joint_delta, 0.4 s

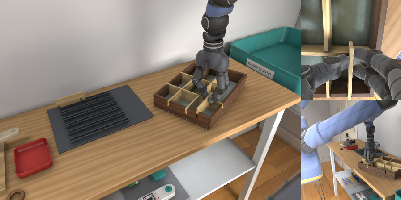R joints 126 40 -122 131 -69 18 -27, 567 -200 931, -5 -3 -100, -92 -39 5, 4, tips 0 -14 176, 15 12 178, -15 13 178. Torso joints 583. Base. Camera 76 289 1425, 71 -36 -61, -48 -88 -4

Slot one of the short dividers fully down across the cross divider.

R518518515517502487503506t500497499i500504499m500503499 B500500500
